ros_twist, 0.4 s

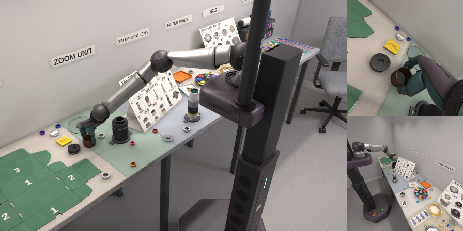R 601 424 37, 0 0 -100, 100 0 0, 53, tips 15 12 124, 24 81 125, 7 80 125, -10 40 63, -21 39 57. Base. Camera -538 1065 1056, 55 -61 -57, -73 -69 3

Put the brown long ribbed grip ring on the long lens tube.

twist: {linear: {x: -0.021, y: -0.056, z: 0.176}, angular: {x: 0.00, y: 0.00, z: 0.00}}
gripper: {position: 0.038}
thumb: {thumb_x: 0.000, thumb_y: 0.000, thumb_z: 0.000}
index: {index_x: 0.000, index_y: 0.000, index_z: 0.000}
middle: {middle_x: 0.000, middle_y: 0.000, middle_z: 0.000}
ring: {ring_x: 0.000, ring_y: 0.000, ring_z: -0.004}
little: {little_x: -0.002, little_y: 0.000, little_z: -0.004}
cmd_vel: {linear: {x: 0.000, y: 0.000}, angular: {z: 0.000}}
